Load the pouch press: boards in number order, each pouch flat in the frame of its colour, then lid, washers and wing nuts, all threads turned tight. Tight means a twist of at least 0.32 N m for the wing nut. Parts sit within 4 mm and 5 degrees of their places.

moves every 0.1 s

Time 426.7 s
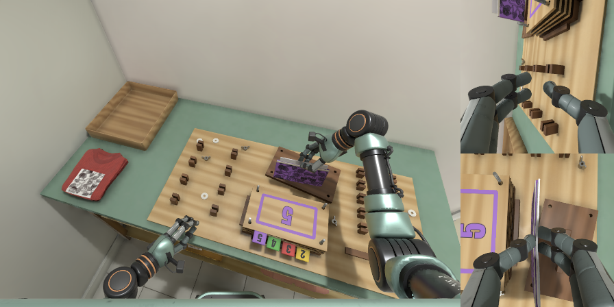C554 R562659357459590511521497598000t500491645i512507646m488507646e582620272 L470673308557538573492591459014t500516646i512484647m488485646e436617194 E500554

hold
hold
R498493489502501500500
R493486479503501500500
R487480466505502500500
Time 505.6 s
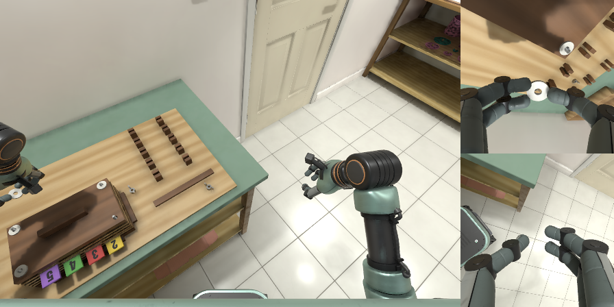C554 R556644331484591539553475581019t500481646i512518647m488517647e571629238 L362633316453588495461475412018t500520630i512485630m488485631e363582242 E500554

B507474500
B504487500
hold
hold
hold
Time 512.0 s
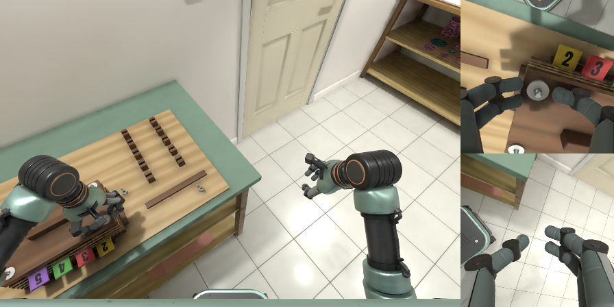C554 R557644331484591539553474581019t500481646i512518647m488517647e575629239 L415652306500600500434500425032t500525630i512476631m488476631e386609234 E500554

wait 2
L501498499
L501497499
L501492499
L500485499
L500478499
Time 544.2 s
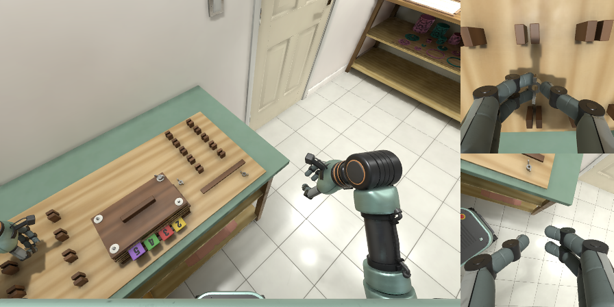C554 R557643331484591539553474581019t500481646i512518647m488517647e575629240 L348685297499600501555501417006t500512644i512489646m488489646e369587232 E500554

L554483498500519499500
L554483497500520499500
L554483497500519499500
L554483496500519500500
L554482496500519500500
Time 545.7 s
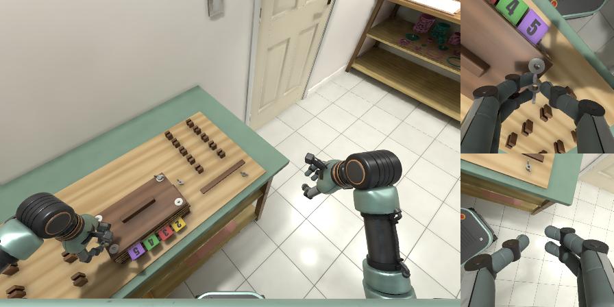C554 R557644331484591539553474581019t500481646i512518647m488517647e575629239 L409666294500600501482501402006t500512644i512489646m488489646e377596222 E500554

hold
L504503497502500499500
L510508495505500499500
L511511495506500499500
L507512496
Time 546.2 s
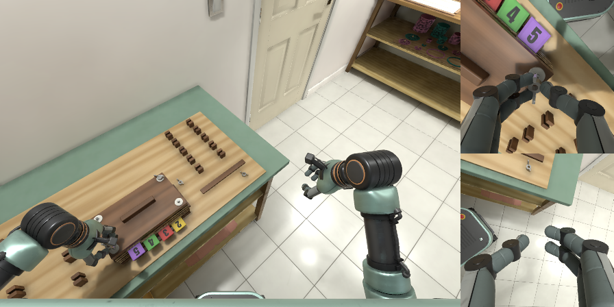C554 R557643331484591539553474581019t500481646i512518647m488517647e575629239 L412670293501600507482507402006t500512644i512489646m488489646e379598218 E500554

L503511498502500500500
L501509499
hold
L500501499
hold
hold
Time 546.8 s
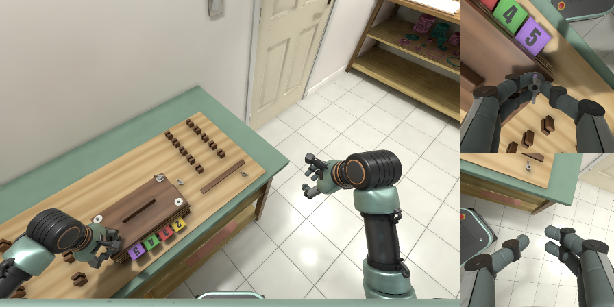C554 R557644331484591539553474581019t500481646i512518647m488517647e575629239 L413674293501600508482508402006t500512644i512489646m488489646e384602215 E500554

hold
L500501499
L500502499
L500502499
Lt500489495i500512495m500510495
Lt500496499i500504499m500504499
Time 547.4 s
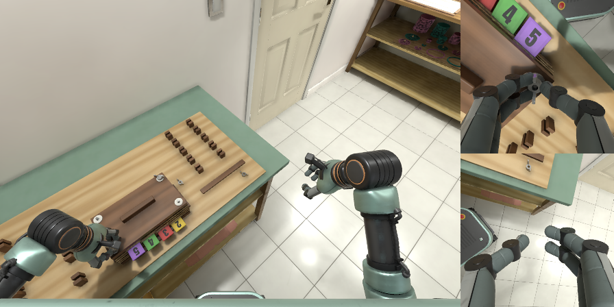C554 R557644331484591539553474581019t500481646i512518647m488517647e575629240 L413674293501600508482508402008t500513645i512488647m488488646e384603215 E500554

Lt500501500i500499500m500499500
Lt500502500i500498500m500498500
L500500499t500503500i500497500m500497500
Lt500504500i500496500m500496500
Lt500509500i500489500m500490500
Lt500507500i500488500m500489500
Lt500505501m500493501
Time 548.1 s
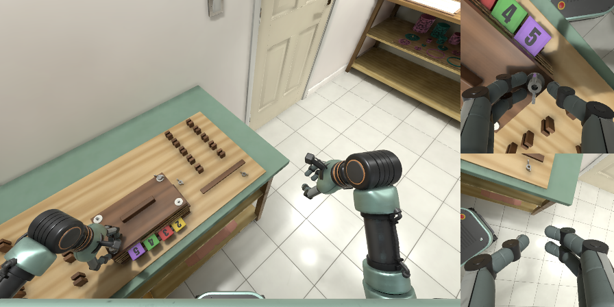C554 R557644331484591539553474581019t500481646i512518647m488517647e575629240 L413674293501600508482508402027t500522645i512478646m488478646e385603215 E500554

Li500498500m500498501
Li500501500
hold
L501498499
L501495499
L500493499
L500494499
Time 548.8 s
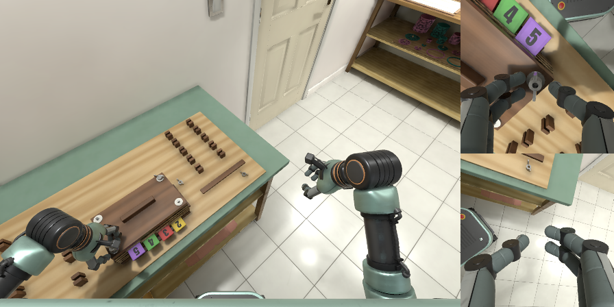C554 R557644331484591539553474581019t500481646i512518647m488517647e575629240 L413673293501600508482508402029t500523646i512477646m488477647e383601215 E500554

hold
hold
hold
L492498511496500501500
L485498522492500501500
L492498529
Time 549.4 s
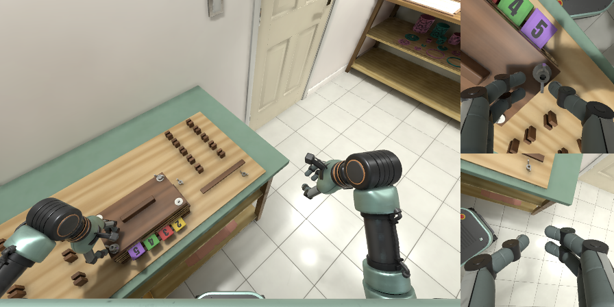C554 R557643331484590539553474581019t500481646i512518647m488517647e575629240 L409672298500600502482502402029t500523646i512477646m488477647e385605221 E500554

L506499527497499500500
L518499518500495501500
L526499506501490501500
L523499489501486500500t500496499
L514499476500484500500t500497499
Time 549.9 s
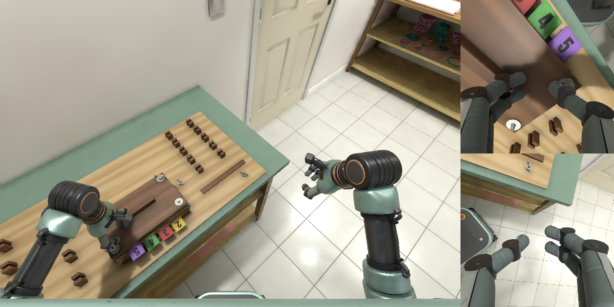C554 R557644331484591539553474581019t500481646i512518647m488517647e575629239 L417672303500600500495500400028t500522645i512477646m488477647e400619225 E500554

L497500471500484500500
L482500475500483500500t500502500
L472500487500483500500t500504501
L469500502500483500500t500505501
L475500516500483500500t500506501
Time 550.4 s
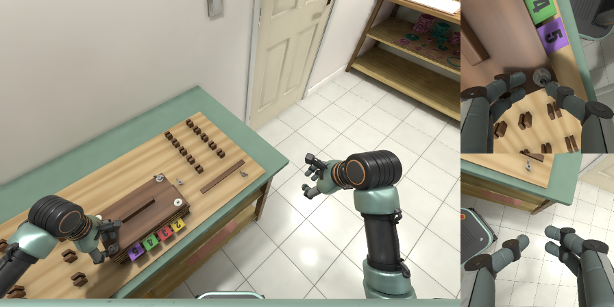C554 R556644331484591539553474581019t500481646i512518647m488517647e575629240 L409672296500600500525500403028t500522645i512477646m488477647e384604221 E500554

L487500525500484500500t500503501
L505500523501484500500
L518500516501484501500t500496500
L525499501501483500500t500495499
L524499486501483500500
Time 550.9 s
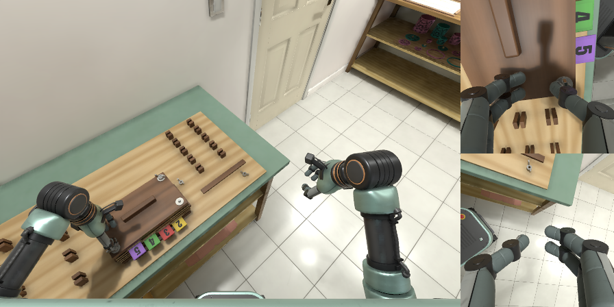C554 R557644331484591539553474581019t500481646i512518647m488517647e575629239 L412672303500600500551500414029t500523645i512477646m488477647e394614226 E500554

L511499473500483500500
L495500469500483500500
L479500475500483500500
L471500487500484500500t500504501
L471500504500484500500t500503501
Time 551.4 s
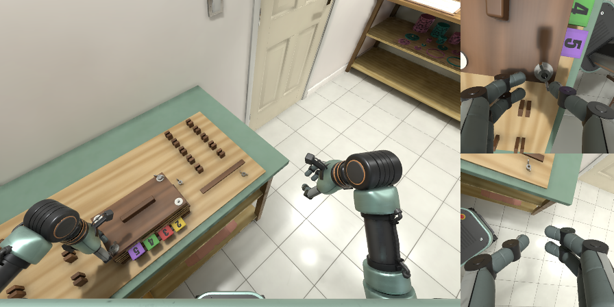C554 R556643331484590539553474581019t500481646i512518647m488517647e575629240 L407672293500600500575500434031t500525646i512477646m488477647e380599220 E500554

L480500518500483500500
L496500524500483500500t500498500
L511499521500484501500t500496499
L523499508501484501500t500495499
L528499494501483500500t500497500
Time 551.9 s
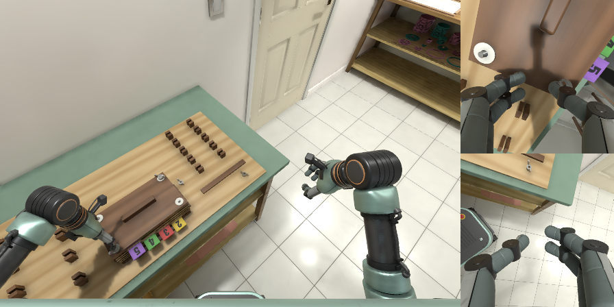C554 R557644331484591539553474581019t500481646i512518647m488517647e575629239 L407673301500600500591500458028t500522645i512477646m488477647e387608224 E500554

L521499479501483500500
L509499469500483500500t500503501
L492500468500484500500t500505501
L479500475500484500500t500507501
L474501488499484500500t500507502
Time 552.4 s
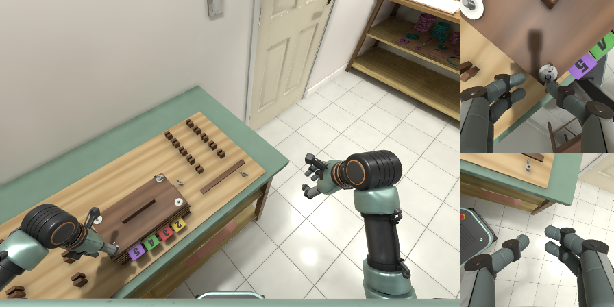C554 R556644331484591539553474581019t500481646i512518647m488517647e574629239 L408673289500600501599500488030t500524646i512477646m488477647e377595218 E500554

L475500506500484500500t500502500
L487500518500484500500t500498500
L502500524500484500500
L518500518500483500500t500495499
L528499506500483500500
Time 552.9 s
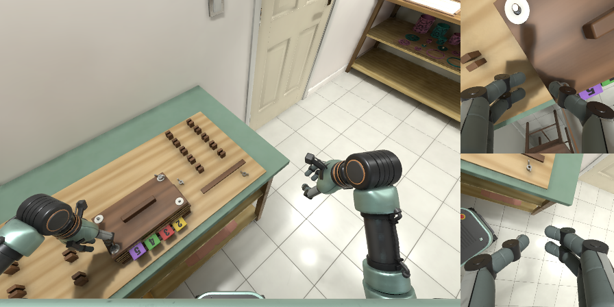C554 R557643331484591539553474581019t500481646i512518647m488517647e575629240 L405673297500600500599500517028t500523645i512477646m488477647e381601222 E500554

L528499488500484501500
L521499475501484501500
L506499468501484500500t500505501
L493499468500483499500t500507502
L484500479498484499500t500506502
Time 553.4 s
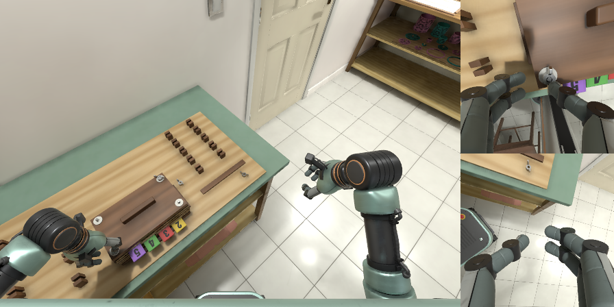C554 R557644331484591539553474581019t500481646i512518647m488517647e575629238 L410673287500600502589499546032t500526646i512477646m488477647e379596215 E500554

L481501491498485500500
L484502499499491501500t500495500
Lt500490499
L493502500500499501500t500485497
Lt500483497
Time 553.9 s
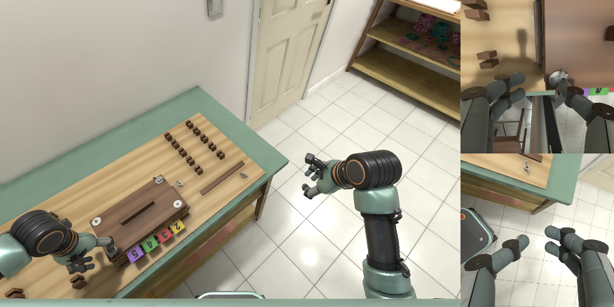C554 R556644331484591539553474581019t500481646i512518647m488517647e574629240 L405673287501600501582499558042t500536648i512477646m488477647e371587220 E500554

Lt500481496
Lt500479495
L493501498t500477494
L493499498t500475494
L493491498t500475493
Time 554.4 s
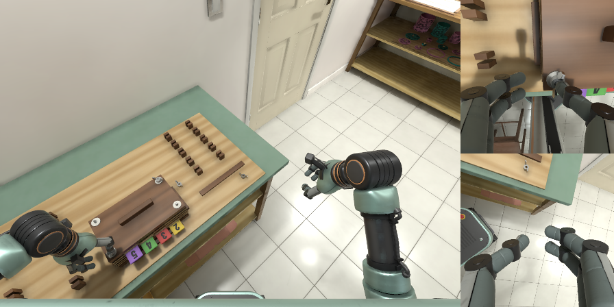C554 R556644331484591539553475581019t500481646i512518647m488517647e574629239 L406673287501600501582499558038t500532647i512477646m488477647e371587219 E500554

L496485500t500489497i500505500m500505500
L506486507t500506500
L516492515t500510503i500501500m500502500
L519496517t500493499i500504499m500505498
L517497514t500497501i500501500m500501500
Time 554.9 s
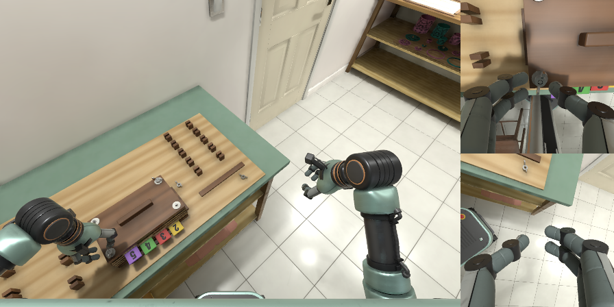C554 R557643331484591539553474581019t500481646i512518647m488517647e575629240 L410668292500600500581500558024t500522645i512481646m488482647e378597221 E500554

L511498509t500497501m500501500
Lt500493498i500508498m500508498
Lt500500501i500500501m500500501
Lt500501501i500499501m500498501
Lt500504501m500496501
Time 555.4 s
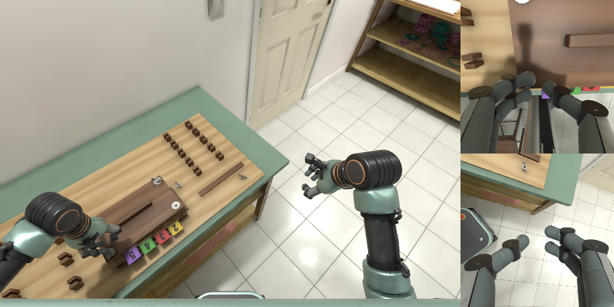C554 R557644331484591539553474581019t500481646i512518647m488517647e575629239 L412668295500600500581500558016t500517645i512484647m488484647e384604221 E500554

hold
L501499499500502500500
L501499499500508500500
L500500498500517500500
L500500497500527500500
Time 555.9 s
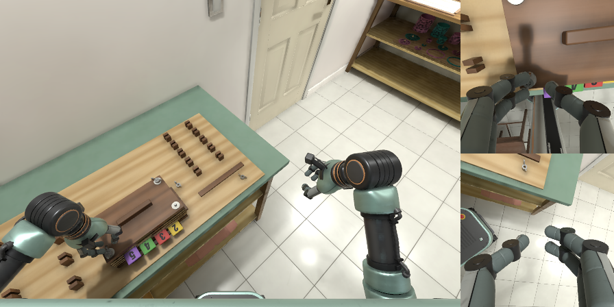C554 R557644331484591539553474581019t500481646i512518647m488517647e575629239 L412668294500600500588500548019t500519645i512483647m488482647e383604220 E500554

L500499496500535500500
L500499496500542500500
L500499496500546500500
L500500496500547500500
L500499496500545500500
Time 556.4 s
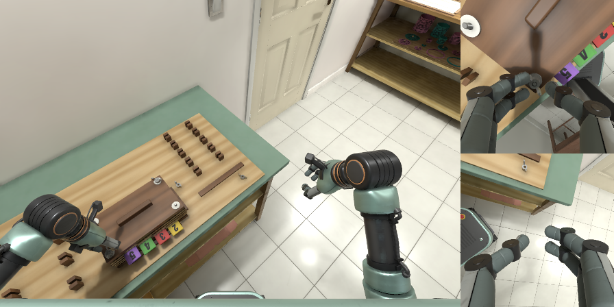C554 R557644331484591539553474581019t500481646i512518647m488517647e575629239 L412668293500600500597500475019t500519645i512483647m488482647e382602220 E500554

L500499496500538500500
L500499497500531500500
L500500498500523500500
L501500498500515500500
L501499499500507500500
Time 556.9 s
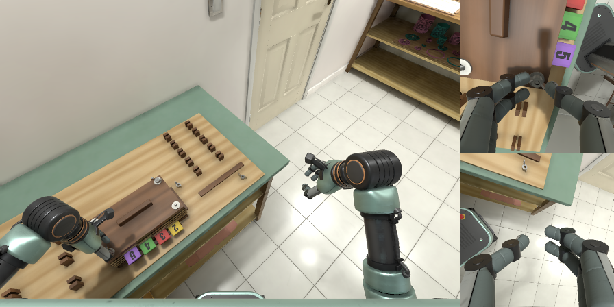C554 R557644331484591539553474581019t500481646i512518647m488517647e575629239 L412668292500600500572500431019t500519645i512483647m488482647e381601219 E500554

hold
L500499499
hold
L500500499500501500500
L500503499500503500500
L501506498501503501500
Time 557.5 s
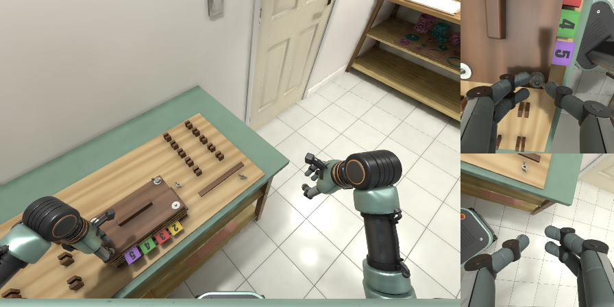C554 R557644331484591539553474581019t500481646i512518647m488517647e575629239 L412669292500600500570500428019t500519645i512483647m488482647e381601219 E500554

L501508498
L501509498
L501509499
L500507499500502500500
L501504499500507500500
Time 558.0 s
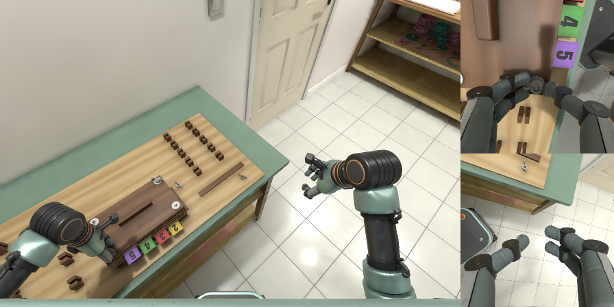C554 R557644331484591539553474581019t500481646i512518647m488517647e575629240 L412674292500600500568501427019t500519645i512483647m488482647e386605217 E500554

L500501499500512500500
L501500499500518500500
L501499498500521500500
L501499498500521500500
L501499498500522500500
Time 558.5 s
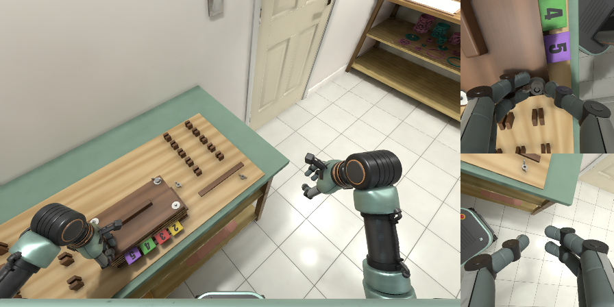C554 R557644331484591539553474581019t500481646i512518647m488517647e575629240 L412674292500600500542500409019t500519645i512483647m488482647e387606217 E500554

L501499498500522500500
L501499498500522500500
L501499498500522500500
L501499498501522500500
L501499498501522500500
